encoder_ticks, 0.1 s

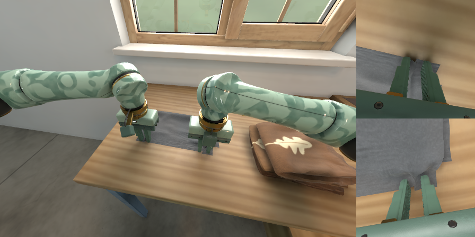R joints 108 18 -81 106 130 -122 -51, 499 -24 793, 0 0 -100, 3 -100 0, 17. L joints 120 48 -94 120 -119 108 -141, 501 185 793, 0 -1 -100, -1 100 -1, 18. Torso joints 103. Base. Head 12 43. Camera 268 17 1134, 72 15 -68, 20 -98 0
3282,2248,1125,3259,3530,663,1465,17,3408,2590,984,3415,691,3272,440,18,103,0,0,2048,2179,2538

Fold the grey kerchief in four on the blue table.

3277,2243,1125,3254,3525,663,1459,12,3406,2585,982,3415,689,3270,445,13,102,0,0,2048,2179,2538
